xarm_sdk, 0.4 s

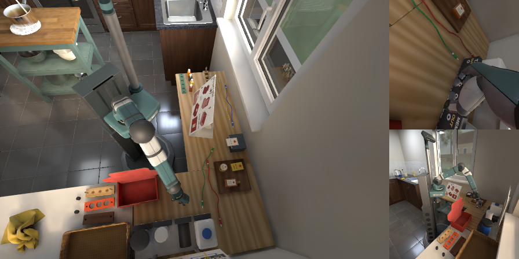R 590 -165 873, -16 -44 -88, 84 41 -36, 10, tips 17 29 105, 18 63 107, 6 43 73. Base. Camera 661 -209 2037, -23 38 -89, 78 62 6
arm.set_servo_cartesian([590.0, -165.5, 873.4, -158.0, 17.6, 122.7])
arm.set_gripper_position(85)
arm.move_thumb(17.3, 28.7, 105.2)
arm.move_index(18.2, 63.2, 106.6)
arm.move_middle(6.1, 43.4, 72.7)
base.move(0.0, 0.0, 0.0)

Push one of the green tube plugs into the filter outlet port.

arm.set_servo_cartesian([668.9, -107.3, 831.7, -170.1, 30.0, 125.7])
arm.set_gripper_position(112)
arm.move_thumb(16.9, 27.1, 106.3)
arm.move_index(16.9, 66.9, 107.7)
arm.move_middle(6.1, 43.5, 74.1)
